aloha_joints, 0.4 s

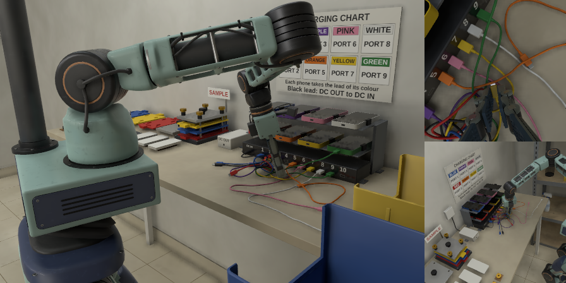R joints 34 78 73 109 -100 75 108, 545 90 24, 24 -15 -96, -51 -86 1, 11. Torso joints 387. Base. Camera -117 -689 417, 47 84 -28, 87 -50 -3
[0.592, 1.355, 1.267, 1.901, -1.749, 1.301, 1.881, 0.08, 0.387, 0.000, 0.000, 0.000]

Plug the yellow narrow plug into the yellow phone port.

[0.594, 1.335, 1.281, 1.922, -1.731, 1.310, 1.894, 0.00, 0.387, 0.000, 0.000, 0.000]
